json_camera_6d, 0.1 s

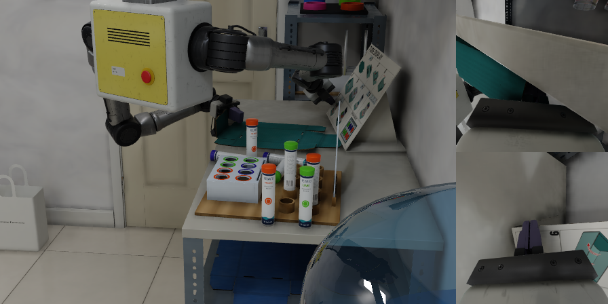R 375 -194 2335, 61 44 65, 71 -66 -22, 0. L 39 -122 2187, 66 40 -63, 74 -24 63, 0. Base. Camera 1528, 0 -94 -34
{"right": {"position": [0.375, -0.194, 2.335], "rotation": [-0.337, -0.601, 0.724, 0.714, -0.665, -0.220], "gripper": 0.000}, "left": {"position": [0.039, -0.122, 2.187], "rotation": [-0.100, 0.884, 0.457, 0.742, -0.240, 0.626], "gripper": 0.000}, "base": [0.000, 0.000, 0.000]}

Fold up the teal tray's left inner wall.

{"right": {"position": [0.383, -0.193, 2.338], "rotation": [-0.335, -0.601, 0.725, 0.716, -0.663, -0.219], "gripper": 0.005}, "left": {"position": [0.039, -0.122, 2.186], "rotation": [-0.101, 0.884, 0.457, 0.742, -0.239, 0.626], "gripper": 0.000}, "base": [0.000, 0.000, 0.001]}
